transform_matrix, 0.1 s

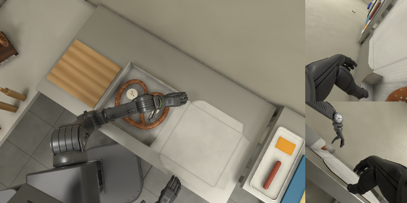R 402 -22 36, 49 55 -67, 45 50 74, 36, tips 13 16 105, 18 63 106, 3 64 105, -10 63 102, -23 64 91. L 492 345 100, 37 28 -88, -92 19 -33, 67, tips 12 1 105, 18 -80 106, 3 -79 105, -11 -79 102, -24 -80 90. Base. Camera 335 149 1153, 4 20 -98, 99 -17 0
right matrix: -0.744 0.451 0.494 0.402 0.669 0.497 0.553 -0.022 0.004 0.741 -0.671 0.036; gripper: 0.036; thumb: 0.013 0.016 0.105; index: 0.018 0.063 0.106; middle: 0.003 0.064 0.105; ring: -0.010 0.063 0.102; little: -0.023 0.064 0.091
left matrix: -0.079 -0.924 0.374 0.492 -0.940 0.194 0.280 0.345 -0.331 -0.329 -0.884 0.100; gripper: 0.067; thumb: 0.012 0.001 0.105; index: 0.018 -0.080 0.106; middle: 0.003 -0.079 0.105; ring: -0.011 -0.079 0.102; little: -0.024 -0.080 0.090
base: 0.000 0.000 0.000

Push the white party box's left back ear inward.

right matrix: -0.745 0.450 0.493 0.403 0.667 0.497 0.554 -0.022 0.004 0.742 -0.671 0.035; gripper: 0.025; thumb: 0.013 0.017 0.105; index: 0.018 0.059 0.106; middle: 0.003 0.059 0.105; ring: -0.010 0.060 0.102; little: -0.023 0.062 0.091
left matrix: 0.052 -0.894 0.445 0.527 -0.976 0.050 0.213 0.347 -0.212 -0.445 -0.870 0.099; gripper: 0.068; ring: -0.011 -0.080 0.102; little: -0.023 -0.081 0.090
